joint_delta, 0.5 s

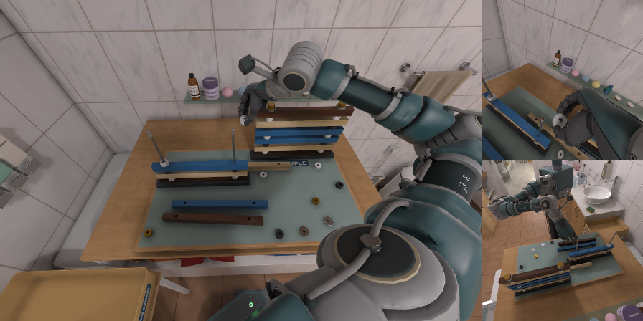R joints 52 85 -38 122 73 -68 64, 492 -296 1182, 12 32 -94, 95 -32 1, 22, tips 15 28 124, 24 64 125, 7 65 125, -10 43 56, -22 42 51. Torso joints 798. Base. Head -32 50. Camera 117 -47 1515, 55 -34 -76, -53 -85 0

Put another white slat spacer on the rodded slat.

R508450497481487484475485t500510498i499496499m500496499r500500501l500500500 B500500500
